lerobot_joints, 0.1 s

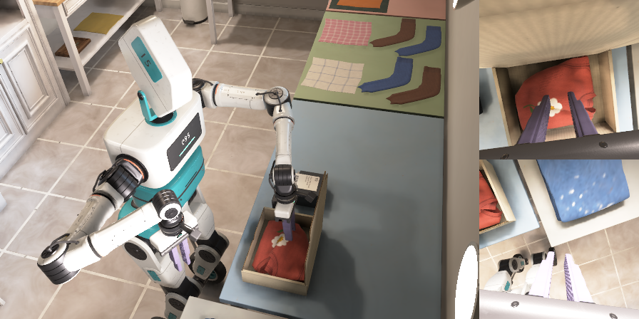R joints 132 81 -108 131 -70 103 71, 301 -330 277, 0 0 -100, -34 -94 0, 20. L joints 96 8 -103 78 -86 76 -102, 510 -9 140, 10 -3 -99, 14 -99 4, 34. Torso joints 375. Base. Camera 868 -948 1452, -35 63 -69, 90 43 -7
{"right_j1.pos": 132.1, "right_j2.pos": 80.9, "right_j3.pos": -108.4, "right_j4.pos": 130.9, "right_j5.pos": -69.7, "right_j6.pos": 103.3, "right_j7.pos": 71.3, "right_grip.pos": 16, "left_j1.pos": 96.0, "left_j2.pos": 8.1, "left_j3.pos": -102.7, "left_j4.pos": 78.1, "left_j5.pos": -86.5, "left_j6.pos": 76.3, "left_j7.pos": -102.3, "left_grip.pos": 26, "t1.pos": 375.5, "forward.pos": 0.0, "left.pos": 0.0, "turn_left.pos": 0.0}

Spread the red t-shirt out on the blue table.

{"right_j1.pos": 132.1, "right_j2.pos": 80.9, "right_j3.pos": -108.4, "right_j4.pos": 130.9, "right_j5.pos": -69.7, "right_j6.pos": 103.3, "right_j7.pos": 71.2, "right_grip.pos": 16, "left_j1.pos": 95.4, "left_j2.pos": 5.2, "left_j3.pos": -103.0, "left_j4.pos": 75.3, "left_j5.pos": -86.9, "left_j6.pos": 76.5, "left_j7.pos": -102.0, "left_grip.pos": 26, "t1.pos": 375.5, "forward.pos": 0.0, "left.pos": 0.0, "turn_left.pos": 0.0}
